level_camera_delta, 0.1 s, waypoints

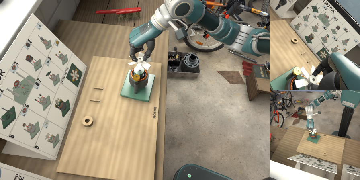R 33 537 500, 0 100 -1, -98 0 -20, 7, tips 15 32 124, 15 63 125, 6 45 62, -10 43 56, -22 42 51. Camera 721, 2 83 56, 100 -3 0

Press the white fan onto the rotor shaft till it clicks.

R500510502501506500493t501511497i501490497m500500501r500500500l501499501
